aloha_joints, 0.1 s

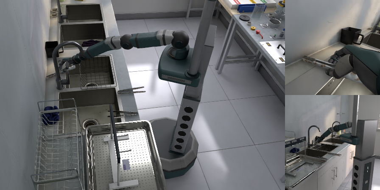R joints -3 98 28 4 53, 873 79 20, 36 50 -79, 81 -59 -1, 22, tips 15 28 124, 23 65 126, 7 66 125. Torso joints 772. Base. Camera -24 1459 1376, 14 -69 -71, -96 -26 7
[-0.053, 1.709, 0.481, 0.068, 0.918, 0.23, 0.015, 0.028, 0.124, 0.023, 0.065, 0.126, 0.007, 0.066, 0.125, 0.772, 0.000, 0.000, 0.000]

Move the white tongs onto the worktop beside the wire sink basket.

[-0.053, 1.676, 0.543, 0.041, 0.917, 0.22, 0.015, 0.029, 0.124, 0.023, 0.065, 0.125, 0.007, 0.065, 0.125, 0.772, 0.000, 0.000, 0.000]
